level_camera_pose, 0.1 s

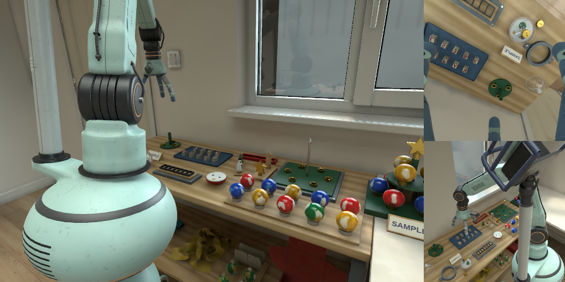R -229 148 1030, 0 100 0, -84 0 54, 142, tips 0 -82 147, 71 41 147, -71 41 147. Base. Camera 450, -1 32 95, 100 4 0
R443537507500600500416500554142t500500500i500500500m500500500 B500500500

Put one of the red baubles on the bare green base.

R444537507500600500416500554142t500506500i495497500m505497500
